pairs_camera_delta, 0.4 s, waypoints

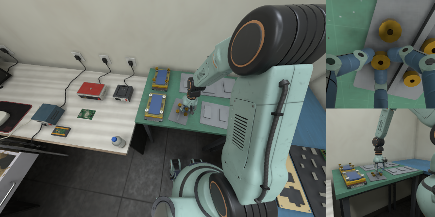R 164 2 755, 0 49 87, -85 -46 26, 19, tips 0 -17 146, 16 9 146, -14 9 146. Base. Camera 1503, 0 -49 -87

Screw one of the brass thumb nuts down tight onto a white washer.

position x=-4 y=-17 z=-27 rotation rx=+0.0 ry=-2.3 rz=-4.2 grip=-15 thumb thumb_x=+0 thumb_y=+9 thumb_z=-4 index index_x=-10 index_y=-6 index_z=-5 middle middle_x=+9 middle_y=-6 middle_z=-5
